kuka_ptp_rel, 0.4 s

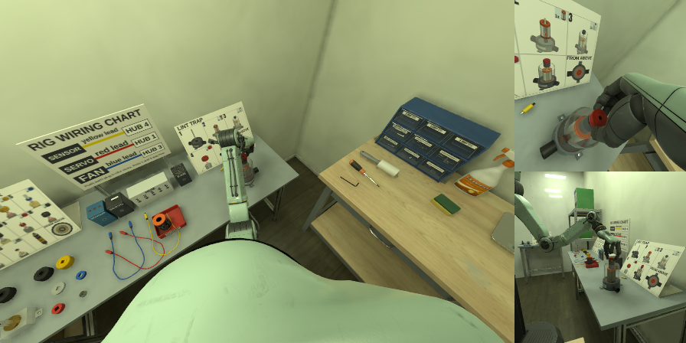R joints 10 26 98 -19 -91 26, 696 -156 193, 0 0 -100, 75 -67 0, 29, tips 15 31 148, 31 79 149, 8 80 149, -13 52 67. Torso joints 745. Camera 100 -24 867, 57 -20 -80, -33 -94 0

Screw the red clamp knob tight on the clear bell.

PTP_REL {A1 0.15, A2 0.37, A3 0.82, A4 0.49, A5 -0.85, A6 -1.00}
GRIP(31.5)
SET_thumb({thumb_x -7.2, thumb_y -21.2, thumb_z 5.6})
SET_index({index_x 1.7, index_y 10.4, index_z 2.9})
SET_middle({middle_x 0.3, middle_y 10.8, middle_z 3.8})
